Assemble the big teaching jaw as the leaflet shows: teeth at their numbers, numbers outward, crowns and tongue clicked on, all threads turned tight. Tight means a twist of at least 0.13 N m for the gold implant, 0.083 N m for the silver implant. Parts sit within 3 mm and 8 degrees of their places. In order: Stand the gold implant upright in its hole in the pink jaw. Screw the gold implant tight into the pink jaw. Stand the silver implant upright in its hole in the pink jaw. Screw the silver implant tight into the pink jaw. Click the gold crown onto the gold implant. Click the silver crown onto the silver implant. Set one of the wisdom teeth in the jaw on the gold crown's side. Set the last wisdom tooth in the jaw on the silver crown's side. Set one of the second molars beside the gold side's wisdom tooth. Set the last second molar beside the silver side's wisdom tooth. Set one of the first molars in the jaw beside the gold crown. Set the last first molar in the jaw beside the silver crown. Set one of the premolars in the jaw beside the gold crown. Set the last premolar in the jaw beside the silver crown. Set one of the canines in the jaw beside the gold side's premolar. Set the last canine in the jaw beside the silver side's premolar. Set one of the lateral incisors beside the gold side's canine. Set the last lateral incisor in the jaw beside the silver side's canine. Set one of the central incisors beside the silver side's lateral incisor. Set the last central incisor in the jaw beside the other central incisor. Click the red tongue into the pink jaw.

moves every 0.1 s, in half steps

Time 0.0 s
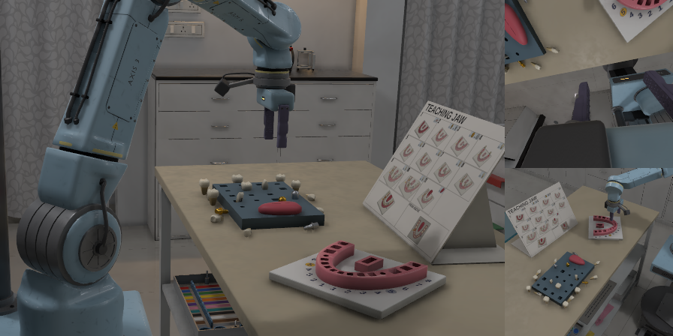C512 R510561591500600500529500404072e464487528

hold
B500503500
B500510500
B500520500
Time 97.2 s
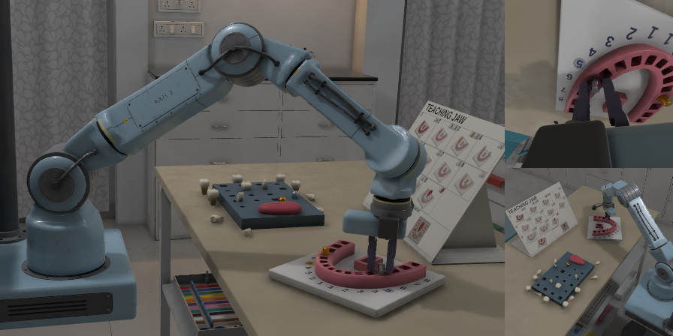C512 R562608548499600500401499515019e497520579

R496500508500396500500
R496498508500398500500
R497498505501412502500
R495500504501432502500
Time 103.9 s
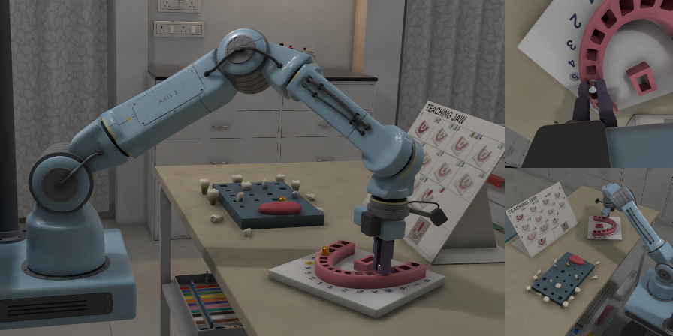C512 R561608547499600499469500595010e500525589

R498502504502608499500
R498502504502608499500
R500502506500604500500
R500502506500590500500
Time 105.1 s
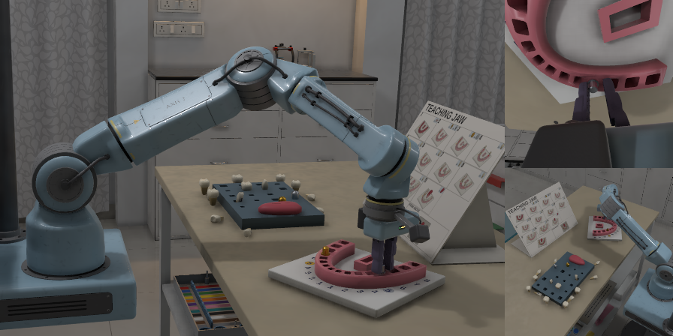C512 R559609547499600500573500568019e503533600

R504502499500444500500
R506502498500414500500
R509502498500396500500
R510502499500390500500
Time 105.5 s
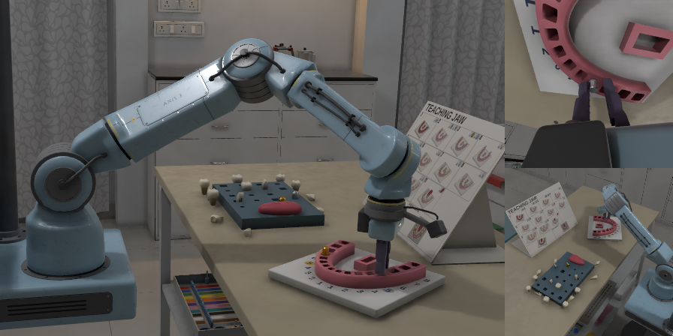C512 R560609546499600500525500597019e502528595

R508502501500386500500
R507502502501388502500
R508502504501388502500
R507502505500388500500
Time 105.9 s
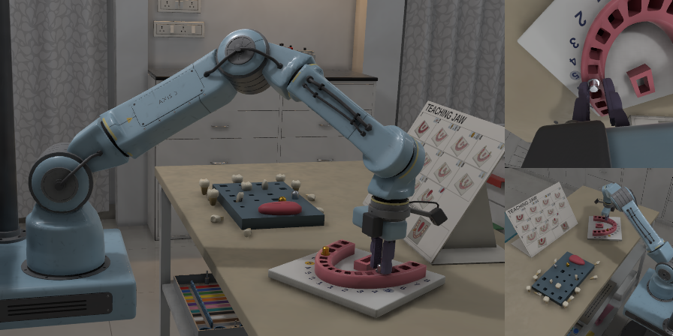C512 R561608547499600500445500583019e499524586

R505502506500386500500
R502502506501390502500
R502502506501390502500
R501502507500390500500
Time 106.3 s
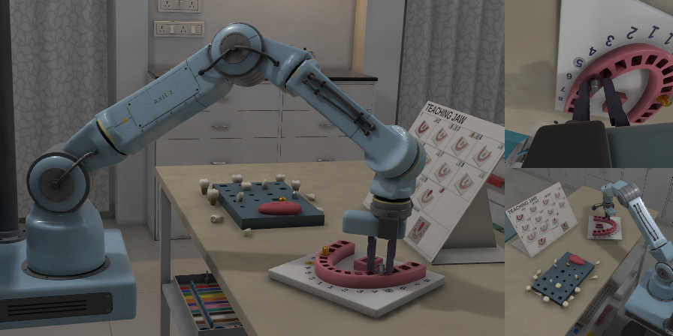C512 R562608548499600500401499513019e497520579

R499500508500394500500
R497500505500408500500
R497500503500430500500
R498500501500460500500
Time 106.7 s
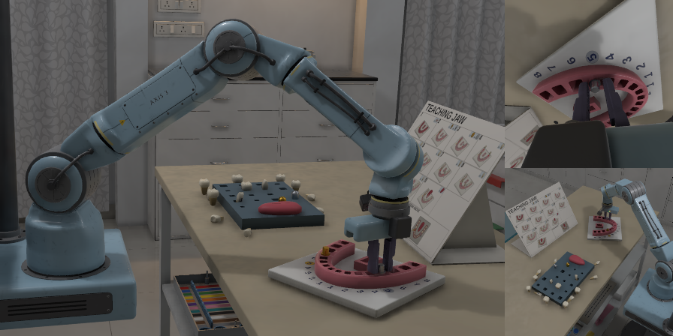C512 R562609549500600500415499448019e495518573

hold
hold
R500500500500500500500
hold
hold
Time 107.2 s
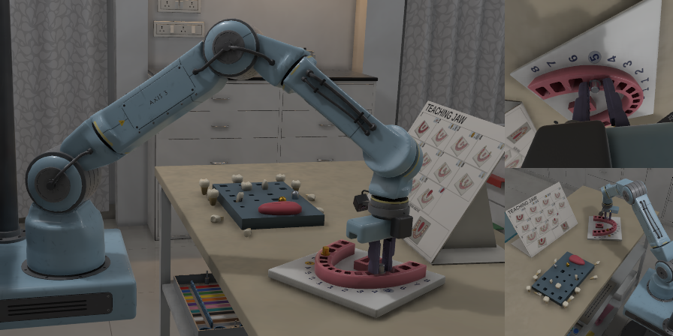C512 R562609549500600500418500442019e495518572

R496498498500500500480
R495498497
R495498497
R496500498500506500500
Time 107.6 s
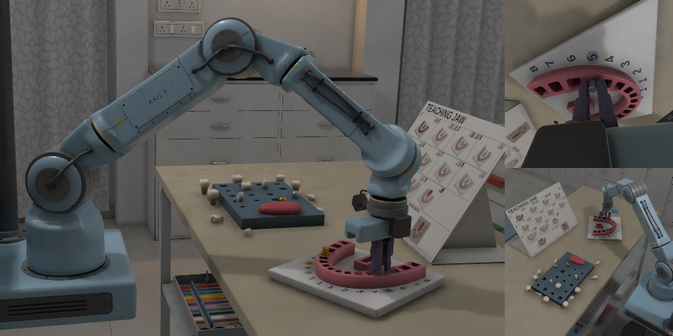C512 R561608549500600500418500443011e494517572

R500500500500530500500
R502500499500558500500
R502500499500584500500
R502500499500602500500
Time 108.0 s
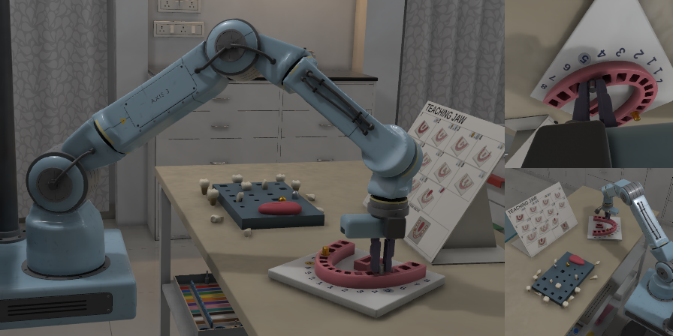C512 R561608548500600500401500489010e495518576

R500500497500610500500
R500500497500610500500
R499502498502612499500
R500504500502614499500
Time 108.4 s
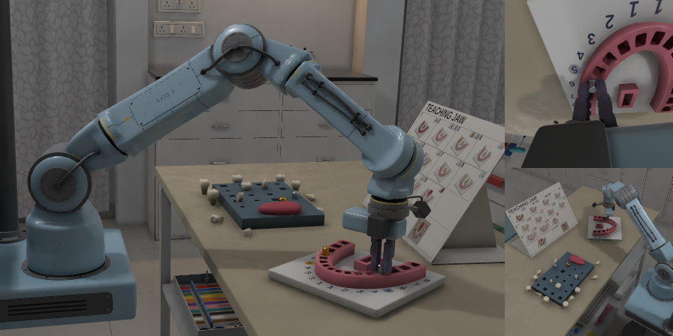C512 R561609547499600500426500567010e498521584

R498506501503612500500
R498508501502610499500
R498510501500610500500
R498512504500610500500
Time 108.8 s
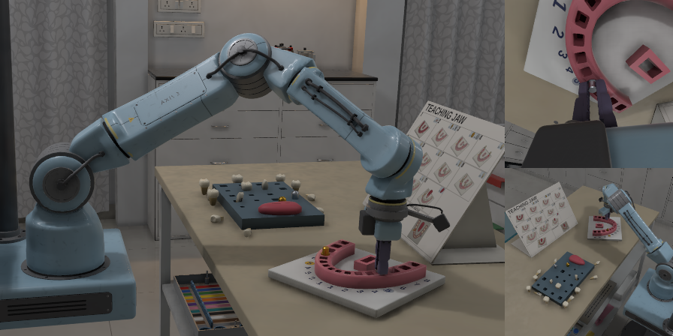C512 R560609546499600500501500600010e501526592

R500514506502592499500
R500516506502574499500
R500514506501542502500
R500514506501514502500
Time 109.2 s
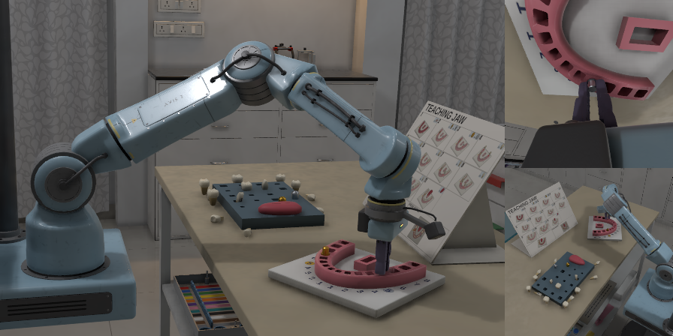C512 R560609546500600500544500590010e502530597

hold
hold
R501514504501498502510
R500514503501498502508
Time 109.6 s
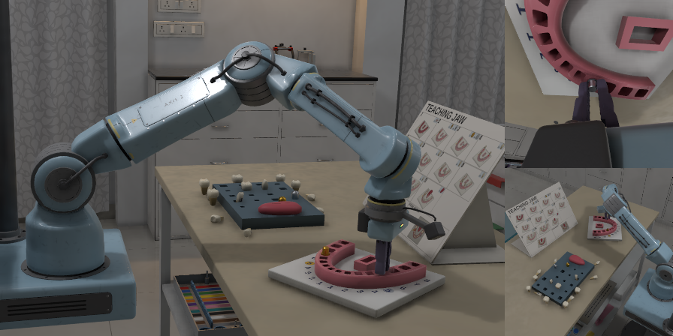C512 R560609546500600500545500589016e503530597

hold
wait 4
R500508503
R500500506
R497488515500494500500
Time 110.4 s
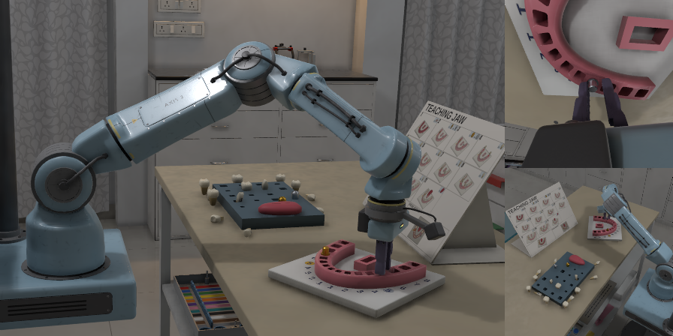C512 R560609546499600500545500589018e502530597

R492476531502486499500
R487470556502478499500
R479470578500468500500e460452536
R472480597501458502500e454450544
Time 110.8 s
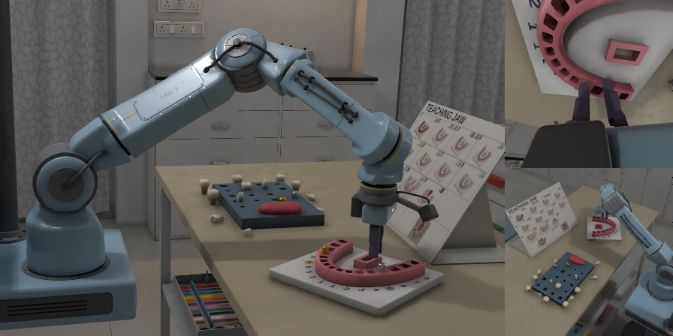C512 R557603557500600500531500595018e496523603

R469490597501454502500
R470494604500454500500
R469494605500454500503
R467494607501452502500
